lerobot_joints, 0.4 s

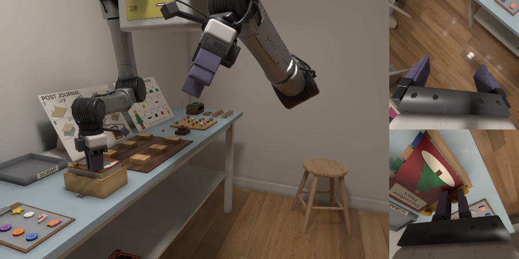R joints -10 -2 -29 101 -6 -94 40, 288 -52 100, -1 0 -100, 21 98 0, 17. L joints -18 29 26 143 42 -94 144, 330 380 383, 55 -8 -83, -63 -70 -34, 94. Torso joints 681. Base. Camera 758 720 443, -75 -61 -26, -63 78 -1
{"right_j1.pos": -9.7, "right_j2.pos": -1.5, "right_j3.pos": -29.2, "right_j4.pos": 101.1, "right_j5.pos": -6.0, "right_j6.pos": -93.7, "right_j7.pos": 40.4, "right_grip.pos": 18, "left_j1.pos": -18.4, "left_j2.pos": 29.0, "left_j3.pos": 25.7, "left_j4.pos": 143.1, "left_j5.pos": 42.5, "left_j6.pos": -94.2, "left_j7.pos": 144.1, "left_grip.pos": 100, "t1.pos": 681.0, "forward.pos": 0.0, "left.pos": 0.0, "turn_left.pos": 0.0}

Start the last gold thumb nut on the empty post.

{"right_j1.pos": -13.6, "right_j2.pos": -9.7, "right_j3.pos": -20.7, "right_j4.pos": 100.8, "right_j5.pos": -13.5, "right_j6.pos": -91.5, "right_j7.pos": 69.5, "right_grip.pos": 34, "left_j1.pos": -18.3, "left_j2.pos": 29.1, "left_j3.pos": 25.8, "left_j4.pos": 143.1, "left_j5.pos": 42.5, "left_j6.pos": -94.2, "left_j7.pos": 144.1, "left_grip.pos": 100, "t1.pos": 681.0, "forward.pos": -0.2, "left.pos": 0.0, "turn_left.pos": 0.0}
